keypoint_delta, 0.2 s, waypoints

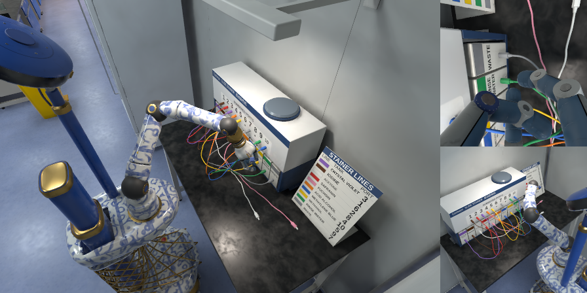R 131 849 729, 47 88 -7, -87 48 13, 21, tips 0 28 101, 12 7 147, -12 7 146. Base. Camera 1892, -2 70 71, 100 3 0

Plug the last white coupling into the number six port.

R505541476492497454492502479t500500500i500500500m500500500 B500500500
